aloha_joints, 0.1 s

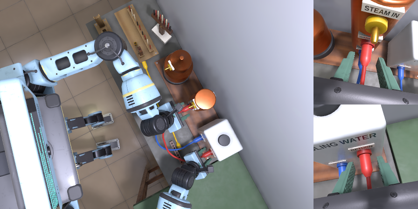R joints 105 45 -97 98 -130 51 56, 640 -211 940, 65 15 -75, 23 -97 0, 44. L joints 119 11 -99 94 -126 86 98, 586 12 1029, 66 13 -74, 19 -98 1, 44. Torso joints 449. Camera 469 7 2004, 1 6 -100, 97 -26 0
[2.076, 0.184, -1.730, 1.645, -2.192, 1.504, 1.719, 0.40, 1.838, 0.793, -1.691, 1.716, -2.271, 0.882, 0.972, 0.40, 0.449]

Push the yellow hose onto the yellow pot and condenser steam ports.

[2.091, 0.176, -1.716, 1.665, -2.174, 1.549, 1.750, 0.40, 1.845, 0.811, -1.685, 1.740, -2.255, 0.888, 0.971, 0.40, 0.449]
